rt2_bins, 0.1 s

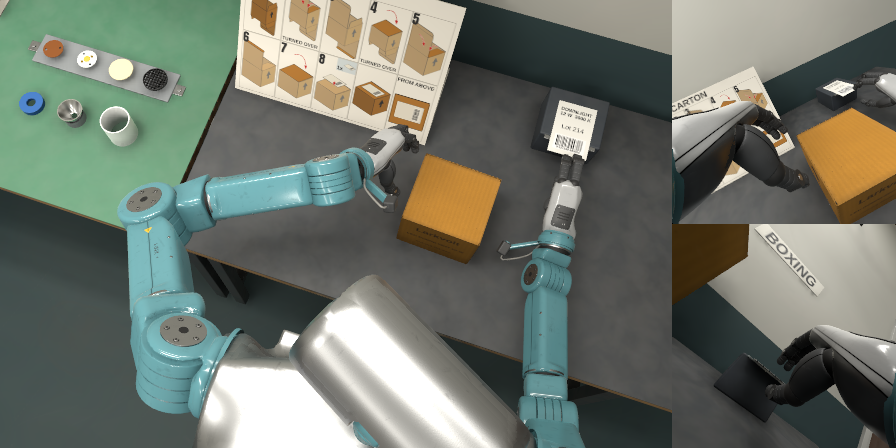R 636 -220 899, 88 1 -47, 47 0 88, 36, tips 15 21 124, 21 72 126, 4 72 126. L 499 69 998, 11 -38 -92, -99 4 -13, 69, tips 15 -5 125, 21 -89 126, 4 -89 125. Base. Camera 12 24 2102, 30 11 -95, 32 -95 0

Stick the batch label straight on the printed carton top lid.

0 134 129 128 128 128 128 175 128 132 128 128 123 128 128 123 128 128 128 128 128 128 128 82 128 125 128 128 132 128 128 133 128 128 128 128
